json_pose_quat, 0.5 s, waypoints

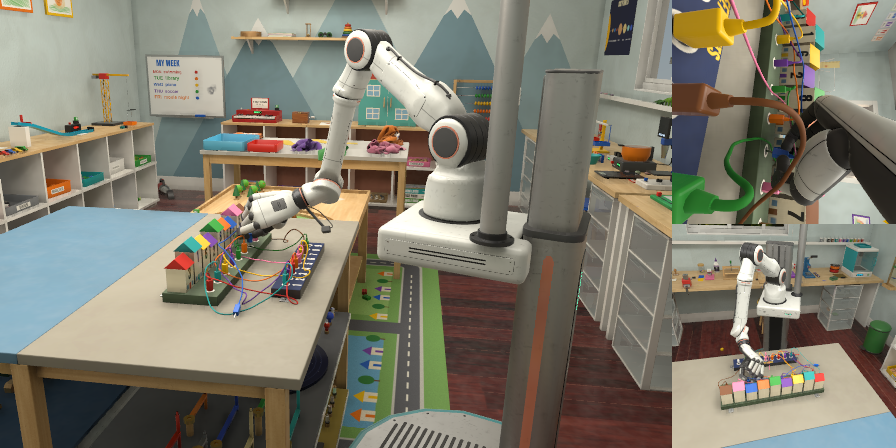R 701 -55 815, 76 -16 -63, 31 94 13, 0, tips 24 51 154, 26 81 157, 9 64 89, -15 61 79, -31 59 72. Base. Camera -274 1303 1338, 43 -86 -28, -89 -45 2
{"arm": {"position": [0.701, -0.055, 0.815], "rotation": [0.428, 0.169, 0.888, -0.009], "gripper": 0.000, "thumb": [0.024, 0.051, 0.154], "index": [0.026, 0.081, 0.157], "middle": [0.009, 0.064, 0.089], "ring": [-0.015, 0.061, 0.079], "little": [-0.031, 0.059, 0.072]}, "base": [0.000, 0.000, 0.000]}

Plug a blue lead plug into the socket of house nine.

{"arm": {"position": [0.697, -0.053, 0.811], "rotation": [0.427, 0.169, 0.888, -0.009], "thumb": [0.026, 0.060, 0.150], "index": [0.028, 0.070, 0.152], "middle": [0.009, 0.063, 0.089], "little": [-0.030, 0.059, 0.072]}}
